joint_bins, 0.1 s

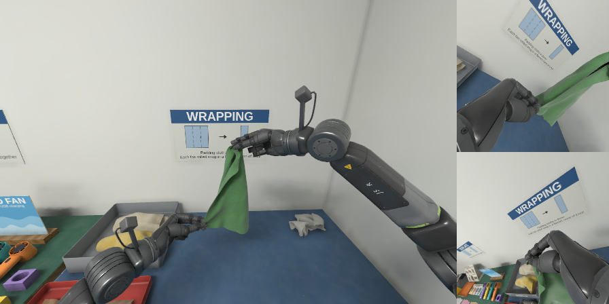R joints 87 41 -49 102 -106 54 -84, 542 -51 1306, 13 94 -31, 99 -13 0, 0, tips 11 47 123, 24 50 126, 6 60 124, -10 43 56, -22 41 51. L joints 30 35 -28 123 39 -42 95, 492 50 1081, 21 -96 -17, -98 -22 0, 0, tips 16 -45 124, 25 -50 126, 6 -42 123, -10 -43 56, -22 -42 51. Torso joints 296. Base. Head -3 16. Camera 106 -5 1431, 95 -5 -31, -5 -100 0

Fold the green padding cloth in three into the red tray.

128 128 128 128 128 128 128 0 128 128 128 128 128 128 128 128 128 128 128 128 128 128 128 127 129 128 128 128 129 127 0 128 128 128 128 128 128 128 128 128 128 128 128 128 128 128 128 128 128 128 128 128
